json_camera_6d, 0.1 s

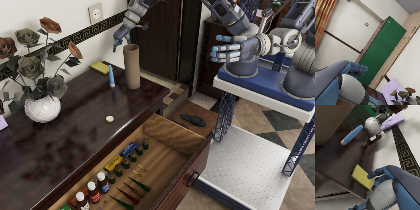R -183 -292 1353, -6 70 71, -81 38 -45, 51, tips 13 -4 104, 13 83 105, 5 37 62, -8 34 55. L 170 -174 754, -96 -15 24, 28 -55 78, 81, tips 13 10 103, 18 -89 104, 3 -89 105, -11 -90 102. Camera 1697, 0 -76 -64
{"right": {"position": [-0.183, -0.292, 1.353], "rotation": [0.584, 0.599, -0.548, -0.810, 0.382, -0.446], "gripper": 0.051, "thumb": [0.013, -0.004, 0.104], "index": [0.013, 0.083, 0.105], "middle": [0.005, 0.037, 0.062], "ring": [-0.008, 0.034, 0.055]}, "left": {"position": [0.170, -0.174, 0.754], "rotation": [-0.021, -0.820, -0.572, 0.284, -0.554, 0.783], "gripper": 0.081, "thumb": [0.013, 0.010, 0.103], "index": [0.018, -0.089, 0.104], "middle": [0.003, -0.089, 0.105], "ring": [-0.011, -0.090, 0.102]}}

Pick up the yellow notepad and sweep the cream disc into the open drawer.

{"right": {"position": [-0.212, -0.272, 1.357], "rotation": [0.645, 0.644, -0.411, -0.750, 0.430, -0.503], "gripper": 0.051, "thumb": [0.013, -0.004, 0.104], "index": [0.013, 0.083, 0.105], "middle": [0.005, 0.036, 0.062], "ring": [-0.009, 0.034, 0.055]}, "left": {"position": [0.170, -0.174, 0.754], "rotation": [-0.019, -0.820, -0.572, 0.284, -0.553, 0.783], "gripper": 0.081, "thumb": [0.013, 0.010, 0.103], "index": [0.018, -0.089, 0.104], "middle": [0.003, -0.089, 0.105], "ring": [-0.011, -0.090, 0.102]}}
